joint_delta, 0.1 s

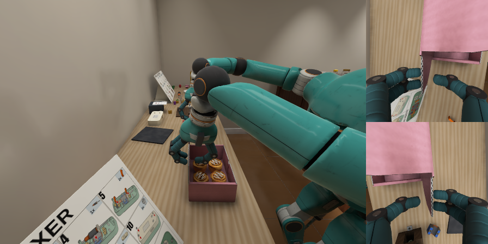R joints 113 62 -75 87 -81 78 -126, 602 -144 185, 19 19 -96, 98 -7 18, 20, tips 0 -20 130, 12 17 131, -12 17 130. L joints 99 57 -52 85 -92 90 -130, 605 148 189, 19 -22 -96, -98 -3 -19, 19, tips 0 19 130, 12 -17 131, -12 -17 130. Torso joints 417. Base. Camera 605 532 479, 4 -91 -40, -100 -3 -3

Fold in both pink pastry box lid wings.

R488492496499490486506493t500503500i500495500m500495500 L488494494499489486504493t500497500i500505500m500505500 B500500500
